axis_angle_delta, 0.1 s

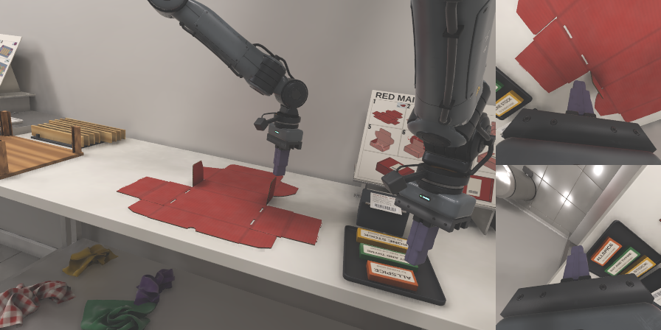R 88 -209 123, 0 0 -100, 0 100 0, 0. L 88 207 122, 0 0 -100, 1 100 0, 0. Base. Camera -403 -477 398, 47 83 -31, 88 -46 11

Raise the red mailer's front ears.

right position: 0.0 0.0 0.0
left position: 0.0 0.0 0.0
base: 0.3 0.5 0.0
